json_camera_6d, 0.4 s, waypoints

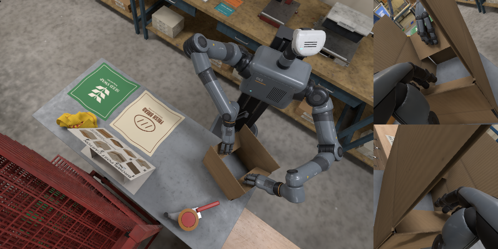R 222 99 1218, -6 40 92, -2 92 -40, 96, tips 16 -13 122, 29 106 123, 6 107 125, -18 109 120. L 366 305 1133, -8 41 91, 85 51 -15, 96, tips 16 13 122, 29 -106 123, 6 -107 124, -18 -110 120. Base. Camera 1299, 7 -42 -91
{"right": {"position": [0.222, 0.099, 1.218], "rotation": [0.998, 0.047, 0.047, -0.025, 0.917, -0.397], "gripper": 0.096, "thumb": [0.016, -0.013, 0.122], "index": [0.029, 0.106, 0.123], "middle": [0.006, 0.107, 0.125], "ring": [-0.018, 0.109, 0.120]}, "left": {"position": [0.366, 0.305, 1.133], "rotation": [0.522, -0.760, 0.387, 0.849, 0.505, -0.153], "gripper": 0.096, "thumb": [0.016, 0.013, 0.122], "index": [0.029, -0.106, 0.123], "middle": [0.006, -0.107, 0.124], "ring": [-0.018, -0.110, 0.120]}, "base": [0.000, 0.000, 0.000]}

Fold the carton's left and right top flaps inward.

{"right": {"position": [0.218, 0.098, 1.222], "rotation": [0.998, 0.050, 0.042, -0.029, 0.921, -0.388], "gripper": 0.096, "thumb": [0.017, -0.013, 0.122], "index": [0.029, 0.107, 0.123], "middle": [0.006, 0.107, 0.125], "ring": [-0.018, 0.104, 0.121]}, "left": {"position": [0.369, 0.311, 1.135], "rotation": [0.519, -0.765, 0.381, 0.852, 0.498, -0.162], "gripper": 0.096, "thumb": [0.017, 0.012, 0.122], "index": [0.029, -0.107, 0.123], "middle": [0.006, -0.107, 0.124], "ring": [-0.017, -0.105, 0.122]}, "base": [0.000, 0.000, 0.000]}
